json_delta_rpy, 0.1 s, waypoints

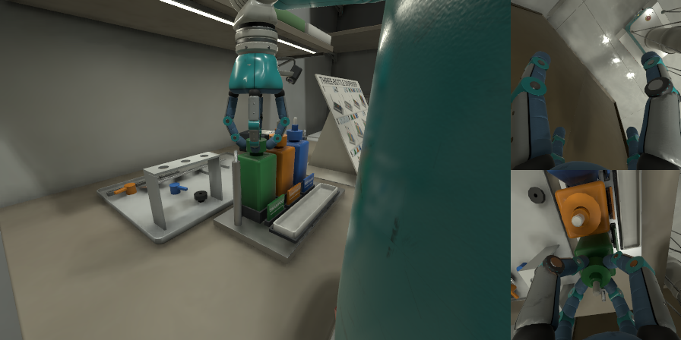R 293 -372 146, 0 0 -100, -44 90 0, 28, tips 0 -20 123, 21 0 123, 0 21 123, -21 0 123. L 358 397 278, 0 0 -100, 0 -100 0, 126, tips 0 73 123, 73 0 123, 0 -73 123, -73 0 123. Base. Head -60 20. Camera 123 -80 222, 47 -81 -35, -86 -51 0

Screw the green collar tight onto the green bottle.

{"right": {"position": {"x": -0.2, "y": 0.0, "z": 0.4}, "rotation": {"roll": 0.0, "pitch": -0.2, "yaw": -39.8}, "grip": 0.11, "thumb": {"thumb_x": 0.0, "thumb_y": 13.1, "thumb_z": -6.2}, "index": {"index_x": -19.1, "index_y": 0.0, "index_z": -9.2}, "middle": {"middle_x": 0.0, "middle_y": -19.1, "middle_z": -9.2}, "ring": {"ring_x": 18.0, "ring_y": 0.0, "ring_z": -8.3}}, "left": {"position": {"x": -0.3, "y": 0.6, "z": -0.6}, "rotation": {"roll": 0.0, "pitch": -0.1, "yaw": 0.1}}, "head": {"pan": 0.3, "tilt": 0.1}}
